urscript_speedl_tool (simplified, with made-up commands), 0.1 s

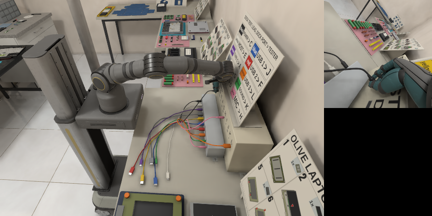R 255 641 834, 8 100 0, 2 0 100, 5, tips 17 31 104, 19 48 106, 3 47 105. Base. Camera 776, -4 67 74, 100 5 0

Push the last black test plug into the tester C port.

speedl(in_tool([0.018, 0.006, -0.003, -0.01, 0.08, 0.12]), a=5)
rq_move(255)
set_thumb([0.000, 0.000, 0.000])
set_index([0.000, 0.000, 0.000])
set_middle([0.000, 0.000, 0.000])
set_base([0.000, 0.000, 0.00])
